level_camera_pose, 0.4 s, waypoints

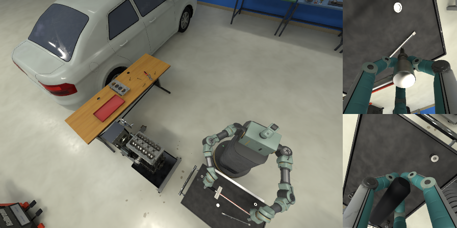R 192 1501 81, -11 97 -23, 55 25 80, 4, tips 0 -10 147, 9 5 146, -9 5 146. L 524 1476 -156, -5 99 -16, 81 -6 -58, 15, tips 0 24 145, 12 -5 146, -9 -3 145. Base. Camera 2515, -7 87 49, 100 9 0
R548875270489597477555525580004t500500500i500500500m500500500 L631869211495599484581494442015t500500500i500500500m500500500 B500500500

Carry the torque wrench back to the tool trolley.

R548875271488597477556525579001t500502499i499500500m501495499 L631869211495598483582494443027t499464476i474522477m530523470 B498514502
